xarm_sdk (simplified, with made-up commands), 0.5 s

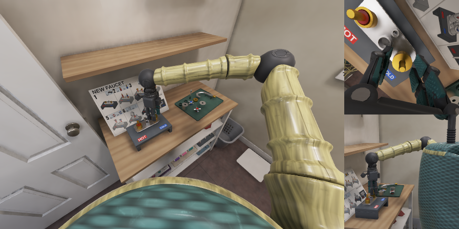R 601 136 127, 0 0 -100, 96 -28 0, 46. Base. Head 3 46. Camera 131 4 617, 70 4 -72, 5 -100 0
arm.set_servo_cartesian([600.6, 136.3, 127.5, -179.8, -0.2, 73.5])
arm.set_gripper_position(348)
base.move(0.0, 0.0, 0.0)
head.move(2.9, 45.7)

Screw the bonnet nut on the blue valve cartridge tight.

arm.set_servo_cartesian([601.1, 137.0, 127.5, -180.1, -0.3, 79.9])
